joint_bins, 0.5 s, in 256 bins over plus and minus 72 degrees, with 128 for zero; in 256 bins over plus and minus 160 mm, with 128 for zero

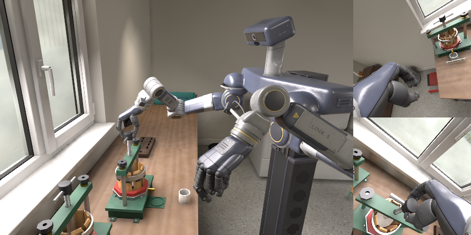R joints 29 76 -58 91 38 -103 57, 578 -166 338, 1 2 -100, 95 -31 0, 28, tips 15 24 124, 23 67 125, 6 66 125, -10 43 56, -22 41 51. L joints 92 91 -56 114 85 -89 31, 397 380 404, 0 0 -100, -98 -17 0, 16, tips 15 -31 125, 24 -63 125, 6 -63 125, -10 -41 66, -21 -39 60. Torso joints 609. Base. Camera 576 818 735, -20 -93 -31, -98 21 1

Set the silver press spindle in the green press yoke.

128 127 127 129 127 129 128 34 128 128 128 128 128 128 128 128 128 128 128 128 128 128 128 128 128 128 128 128 128 128 44 128 128 128 128 128 128 128 128 128 128 128 128 128 128 128 128 128 128 128
